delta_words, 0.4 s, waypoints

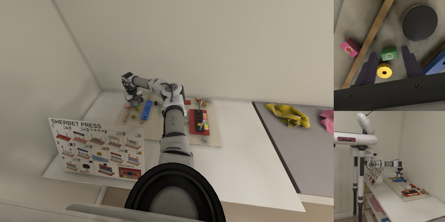R -228 632 596, 0 100 1, 79 -1 62, 43. Base. Head 7 50. Camera 1463, 0 77 64, 100 0 0

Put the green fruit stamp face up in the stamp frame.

R right 0 ccw 1 close 43 B500500500
